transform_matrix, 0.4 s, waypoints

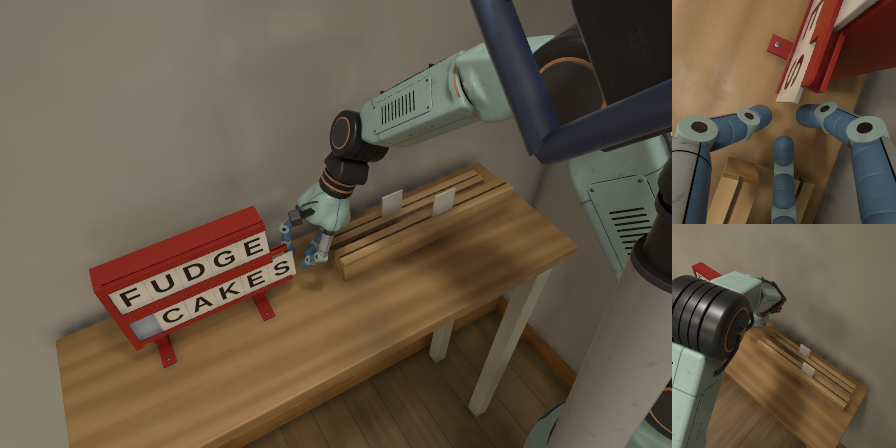R 404 395 99, -9 47 -88, 99 13 -3, 24, tips 0 -20 147, 18 10 147, -17 10 147. Base. Camera -154 444 765, 67 -14 -73, -25 -97 -5
matrix: -0.104 0.991 -0.085 0.404 0.871 0.132 0.473 0.395 0.480 -0.025 -0.877 0.099; gripper: 0.024; thumb: 0.000 -0.020 0.147; index: 0.018 0.010 0.147; middle: -0.017 0.010 0.147
base: 0.000 0.000 0.000

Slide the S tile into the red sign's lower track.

matrix: 0.111 0.991 0.075 0.411 0.828 -0.134 0.544 0.379 0.549 0.002 -0.836 0.101; thumb: 0.000 -0.020 0.146; index: 0.017 0.010 0.147
